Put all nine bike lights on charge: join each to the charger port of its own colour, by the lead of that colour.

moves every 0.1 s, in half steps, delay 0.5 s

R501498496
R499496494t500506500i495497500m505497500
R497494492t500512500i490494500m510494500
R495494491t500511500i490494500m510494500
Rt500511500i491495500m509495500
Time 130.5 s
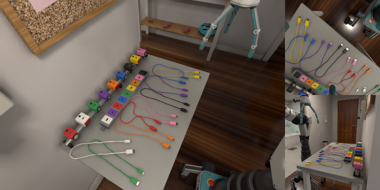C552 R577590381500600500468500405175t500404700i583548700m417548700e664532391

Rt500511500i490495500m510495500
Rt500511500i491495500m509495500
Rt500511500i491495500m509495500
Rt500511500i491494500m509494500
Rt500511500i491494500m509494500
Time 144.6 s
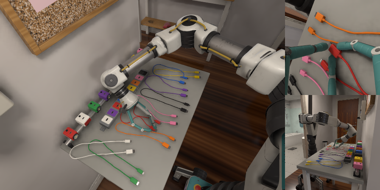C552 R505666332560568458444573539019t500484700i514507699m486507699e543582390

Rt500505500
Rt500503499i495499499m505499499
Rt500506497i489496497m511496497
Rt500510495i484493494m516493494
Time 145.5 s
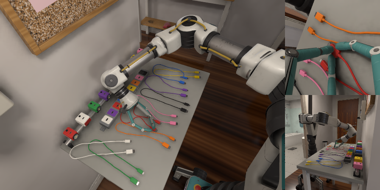C552 R505666332560568457444573539008t500497699i513505699m487505699e543582390

R501478496503500504500m517494493
R501468496505498507500
R499456496510498513500
R500446498513498518500i482495493m518495493
R500438498518498524500
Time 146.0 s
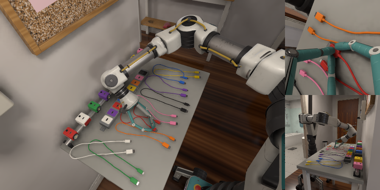C552 R505666332560568457444573539005t500499697i513504699m488504699e543582390

R500434500520498529500t500504499i482495494
R498430498525496535500m517495494
R494428501526496537500
R490428503526496539500i482495493m518495493e546432511
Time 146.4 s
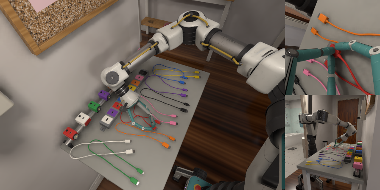C552 R505662332557571460442570541005t500499697i512504699m488504699e544577391

R487432508526496539500i481495493
R484436512526496539500
R478442517526496539500i482495493m518496493
R471452522526496539500
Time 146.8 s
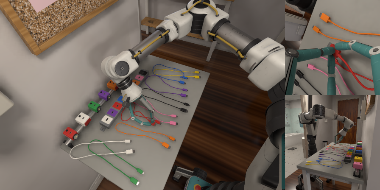C552 R504652333545584469431555547006t500499698i512505699m488504699e551567395

R463464526526496539500
R460480528526496539500t500503499
R456496531524496541500
R456510533524496541500i481496493
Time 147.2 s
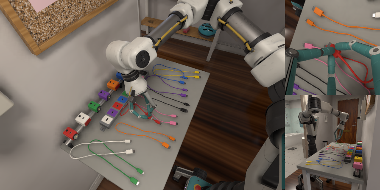C552 R501641336525596484420529552006t500499698i512505699m488504699e558556397

R456520533524496541500e522520513
R454532533524496539500m519496493
R452540531524496539500
R459540526522496537500
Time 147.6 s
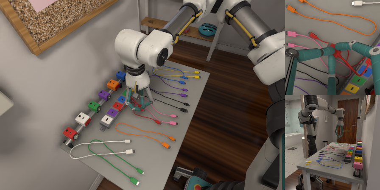C552 R493635341502600499415502552006t500499698i512505699m488505699e564552397

R470532518519496534500
R483522511516496530500
R490514503514496524500t500502499
R496506499508498515500
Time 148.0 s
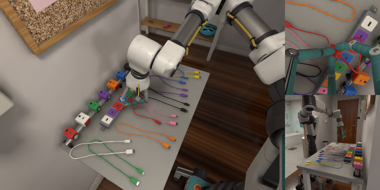C552 R484638349478597513416475548006t500499698i512505699m488505699e567554399

hold
hold
hold
R514496516i480496493
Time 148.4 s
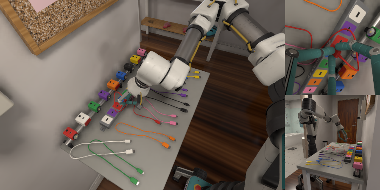C552 R476644353459589522422454543006t500499698i512505699m488505699e568562402

R528494536e561502517
R543492560e592504523
R551494575500500502500i480496492e610510522
R553504585503500506500
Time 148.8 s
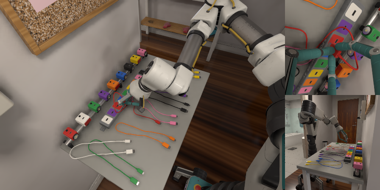C552 R475645354453585525425447540006t500499698i512505699m488505699e568565402

R549518588508500511500m520496492
R538538581513500518500
R526558567516500524500
R513570547514500524500m520496493
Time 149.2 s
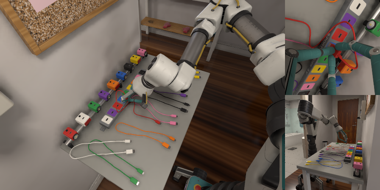C552 R479644359454585525425447540006t500499698i512505699m488505699e576565404

R502574528511500521500e538570498
R494562515e514552498
R489548508e498534498
R489528506e494514499
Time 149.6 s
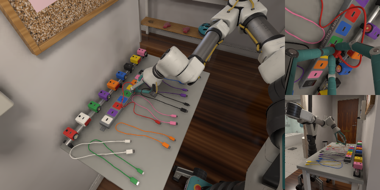C552 R487647374449581527428442539006t500499697i512505699m488505699e596571408

R490514503
hold
hold
hold
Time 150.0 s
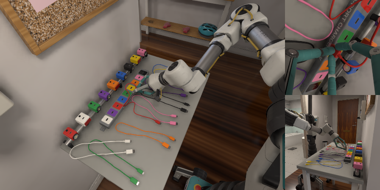C552 R487658382440573533436431535006t500499697i512505699m488505699e603582408

hold
R496494499t500502500i485497495m515497495
R492492501t500501500i495499499m505499499
R490490501t500499500i500501500m500501500
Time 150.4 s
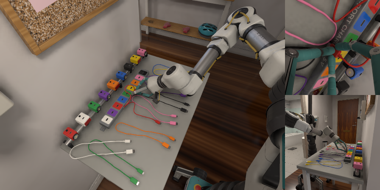C552 R485662383439572533437431534006t500499697i512505699m488505699e601584408

R488488504i501501500m499501500
R488488504500500500500t500499500i501502500m499502500
R487488506497500496500t500500499i502502500m499502500
R483488507494500487500t500500499i503503500m497503500
R481486509489500479500
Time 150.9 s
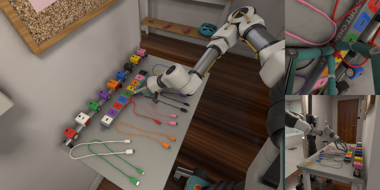C552 R485662383439572533436431535007t500497698i513504699m487504699e601584408

R479488509486500474500i500500499m499501500
R479488509486500474500t500499500i497500500m503500500
R481490507489500481500t500499500i496500500m504499500
Rt500500501i497500501m504499500
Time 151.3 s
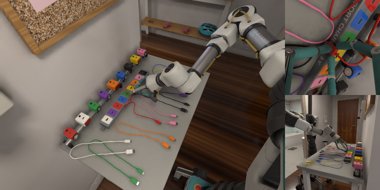C552 R484661383440574532435432535015t500491699i515506699m485506699e600583408

Rt500501500i497498501m504498501
Rt500502499i497498500m504498500
R496500501i495497500m504498500
Ri495497500m505497500
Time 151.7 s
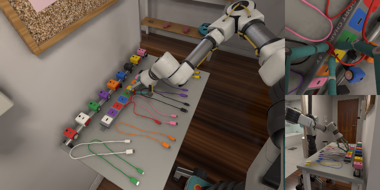C552 R482660384452584526426446540021t500484700i515508699m485508699e595578408

Rt500502499i496498500m504498500
Rt500501500i495498500m505498500
Rt500501500i495498500m504498500
Rt500504499i496498498m504498498
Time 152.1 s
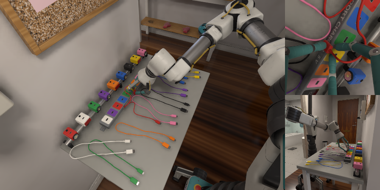C552 R482660384455586524425449541017t500480700i511506700m490506700e593576408

Rt500508498i492495496m508495496
Rt500508498m508496496
hold
hold
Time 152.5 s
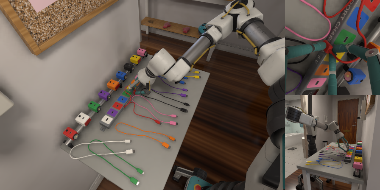C552 R482660385454586524425448541009t500479700i506503700m495503700e593576408

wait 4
R500498498
R501494496
R507480491499500496500e504484499
R510462484497500492500e504472499
R506436473494500489500e492458497
R500422458491502483500t500507498i491496496m509496496e475450496
R483416442489500479500t500508498i490496496m510495496e446438490
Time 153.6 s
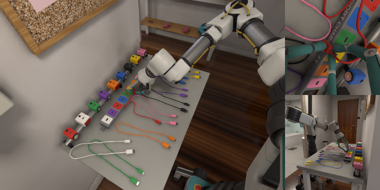C552 R482660385454586524425449541006t500480699i505501699m496501699e593576408

R468422430489500477500t500509497i488495495m512494495
R447442427488500475500t500510497i487494495m513494495
R427462430489500477500t500511497i486493494m514493494
R416494448487500478500t500512496i484492493m516492493
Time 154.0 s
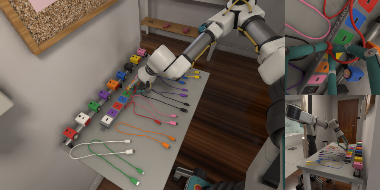C552 R483655383457588523423452542005t500482699i505501699m496501699e593572408

R414522468487500480500t500513496i483491492m517491492
R432540490492500485500t500514495i482490491m518490491e421508473
R454544501t500514495i480490490m520489490
R478530503t500515495i479489490m521488490
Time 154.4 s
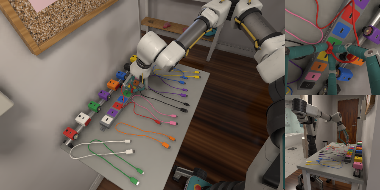C552 R479643372468593517418464544004t500483699i504501699m496501699e580562405

R492516501t500516494i478488489m522488489
Rt500517494i477487488m523487488
Rt500518493i475487487m525486487
Rt500519493i474486486m526486486
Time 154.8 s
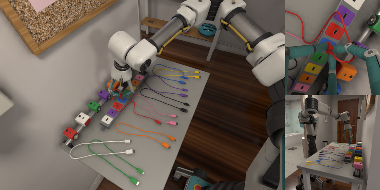C552 R466645365481598510414478546004t500484698i504502699m496502699e561559398

Rt500520492i473485485m527485485
R499498496498502500500t500521492i472484484m528484484
R497502490498502502500t500522492i470484484m529483484
R492508485497504505500t500523492i469483483m530482483
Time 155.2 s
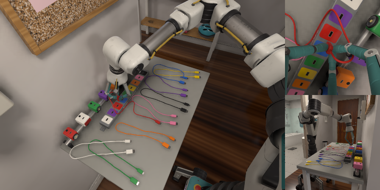C552 R463649366482598510414479546003t500484698i504501699m497502699e558561397

R489516479495504507500t500524491i468482482m532482482
R491518481493506507500t500525490i467482480m533481480
R494516487t500526490i466481480m534481480
R497512494495504505500t500527489i465480478m535480478
R500508498t500528488i464480477m536479477
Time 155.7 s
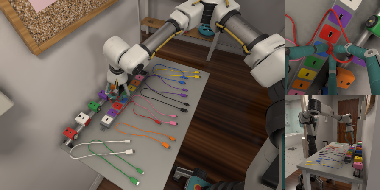C552 R463650365481598510414479547002t500485698i504502699m497502698e558561397

R500506500t500529488i462479477m537479477
R500504498i462479476m538478476
R500504498
R501506496
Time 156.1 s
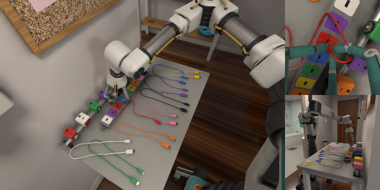C552 R461653362478597507416478550002t500485698i504502699m497502698e557563398

R502504498
hold
hold
R502502498t500534485i457475471m543475471
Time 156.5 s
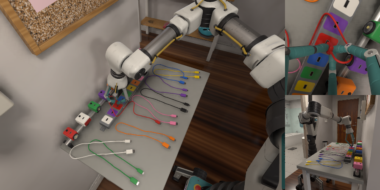C552 R461654363477597506417477551002t500486697i504502699m497502698e558565398

R501504496t500536483i454474467m546474467
R503510495t500537482i453473466m546473466
R505514495t500537482i452473465m547472465
R508520497t500537482i451472464m548471464
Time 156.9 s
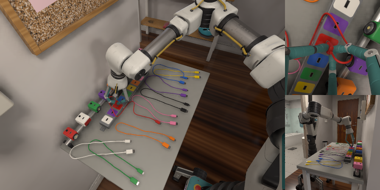C552 R461655363477597506417477551002t500486697i504502698m497502698e558565398

R510524497t500537482i451471463m549471463
R510526497
R510524497
R508524499
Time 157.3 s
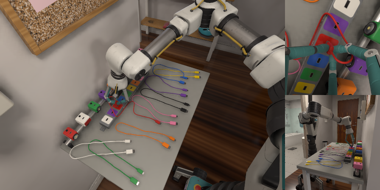C552 R461655362477597506417477551001t500487697i504502698m497502698e558565398

hold
hold
R508514497
hold
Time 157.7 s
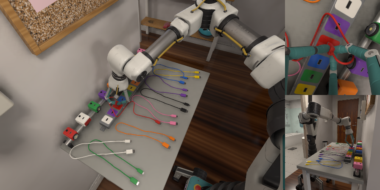C552 R461656362476597506417476551001t500488696i504503698m498504698e558566399

hold
R502506498t500519493i473483485m527483485e493498497
R498498500t500499500i500500501m500500501e495490497
R498496500m499500500e495490497
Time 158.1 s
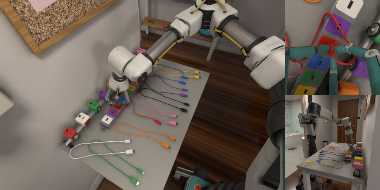C552 R461658362476597506417476551001t500489695i504504699m498504698e559567399

R498494500t500499500i500500499m499500500e498498498
Rt500499500i500500499m499500499
R500492498t500499500i501501499m499501499
R500488498t500491502i509505500m491504500
R501478496t500487502i511506500m488505500
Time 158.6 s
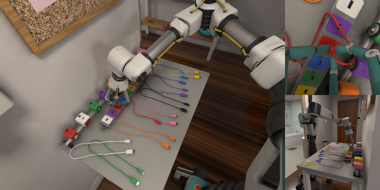C552 R461658362477597506417477551005t500487696i506505700m497505700e558566398

R503466495t500490502i509504500
R507452493t500497501m495502500
R510438486t500502501i502500500
R513426476t500504501
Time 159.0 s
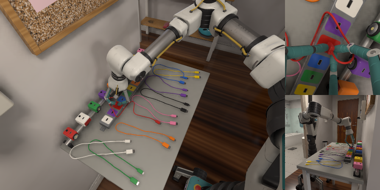C552 R461657363477597506417478551010t500484696i507506699m494506699e558566398

R514416456499496494500t500504500m499500500e499454490
R517416437494490487500t500504500
R515426425491484477500t500502500
R515442421487480469500
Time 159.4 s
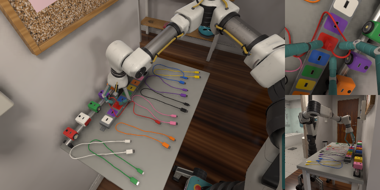C552 R461651362477597506417477551033t500473699i518511699m483511699e559564398

R514456419487476466500
R514464415487476464500
R516472413487476464500
R515480411489476463500e427494446
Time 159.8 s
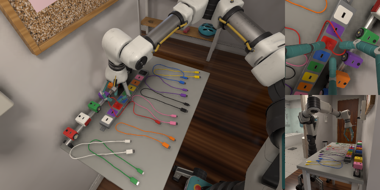C552 R464638355481598503415481549030t500478699i518511699m482511699e559557397

R515488411489476463500e421498441
R515494409491476465500
R515502407493476465500
R515508409495476464500
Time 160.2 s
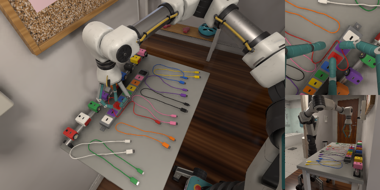C552 R468631341500600495407502538030t500478699i518511699m482511699e549552390

R515518409495476462500
R517526411496476462500
R518536415496476462500
R520546418499476464500
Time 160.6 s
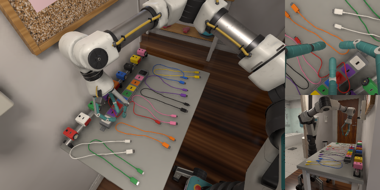C552 R472629325523597490406524523030t500478699i518511699m482511699e536551380

R522566426501478465500e436562410
R523580436502480469500e442558409
R520580455502482471500e453546412
R516570471502482473500e462548421
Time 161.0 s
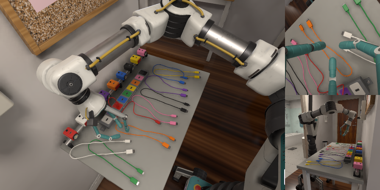C552 R476632311545589493411545509030t500478699i518511699m482511699e523555367

R510554488503484477500e473548437
R507542495502488484500e479546453
R504524499503492490500
hold
